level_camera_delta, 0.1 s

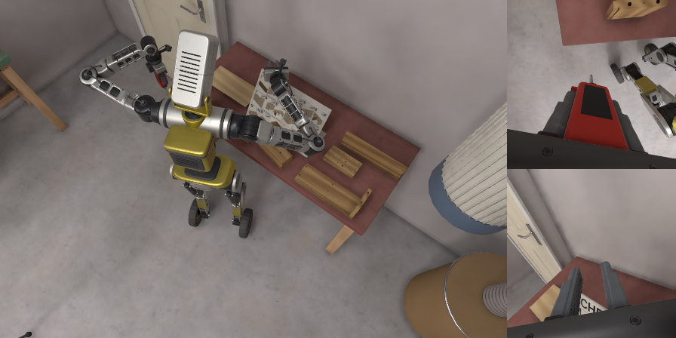R 76 1229 1152, -9 29 95, 100 6 8, 26. L -467 1269 1103, 0 100 -1, 55 -1 -83, 42. Base. Camera 1580, -2 90 43, 100 2 0

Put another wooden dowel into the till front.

R525512476488504510488 L500499499500500500490 B500500500
